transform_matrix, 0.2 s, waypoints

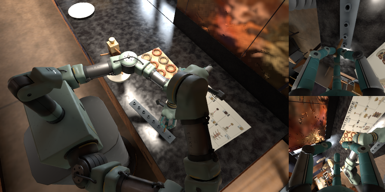R 520 -168 1427, 68 37 -64, -73 23 -64, 33, tips 0 -25 146, 21 12 147, -21 13 147. L 446 -178 1021, -31 -28 -91, 68 60 -42, 6, tips 0 9 146, 11 -6 146, -9 -5 146. Base. Camera 174 -362 1888, 27 42 -87, 84 -54 1
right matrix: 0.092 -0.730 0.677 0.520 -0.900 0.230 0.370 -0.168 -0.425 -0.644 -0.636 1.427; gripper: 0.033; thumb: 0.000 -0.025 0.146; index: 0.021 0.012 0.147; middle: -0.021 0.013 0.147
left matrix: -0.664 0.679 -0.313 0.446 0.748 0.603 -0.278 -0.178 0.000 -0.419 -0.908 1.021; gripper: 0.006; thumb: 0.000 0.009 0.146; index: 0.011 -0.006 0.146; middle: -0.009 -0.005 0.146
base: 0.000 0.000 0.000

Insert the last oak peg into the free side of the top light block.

right matrix: 0.092 -0.730 0.677 0.520 -0.901 0.228 0.368 -0.167 -0.424 -0.644 -0.637 1.427; middle: -0.022 0.012 0.146
left matrix: -0.665 0.675 -0.319 0.443 0.747 0.601 -0.284 -0.171 0.000 -0.427 -0.904 1.041; gripper: 0.000; thumb: 0.000 0.003 0.143; index: 0.002 -0.001 0.141; middle: 0.000 -0.001 0.141
